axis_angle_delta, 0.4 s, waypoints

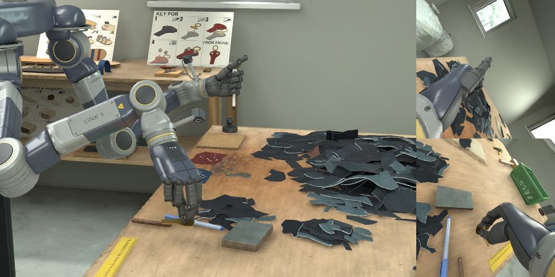R 562 -388 58, 0 0 -100, 71 -71 0, 2, tips 16 38 124, 24 54 125, 7 56 125, -10 43 56, -22 42 51. L 551 374 207, 58 -77 27, -78 -62 -7, 0, tips 66 -94 80, 23 -47 59, 5 -44 53, -12 -42 47, -29 -42 45. Base. Camera 851 -1585 532, -19 95 -25, 98 20 0

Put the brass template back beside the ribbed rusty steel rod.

right position: 0.1 0.2 0.0; rotation: -0.08 -0.03 1.00 0.9; gripper: 0.0; thumb: 0.2 1.4 -0.5; index: -0.2 -0.8 -0.3; middle: -0.1 -0.9 -0.4; ring: 0.0 -0.1 0.0; little: 0.1 0.0 0.1
left position: 0.0 0.0 0.0; rotation: -0.98 0.18 -0.10 0.1; thumb: -0.2 -0.1 0.0; index: 0.0 -0.1 -0.2; middle: 0.0 -0.2 -0.1; ring: 0.0 -0.2 -0.1; little: 0.0 -0.1 0.0
base: 0.0 0.1 0.0
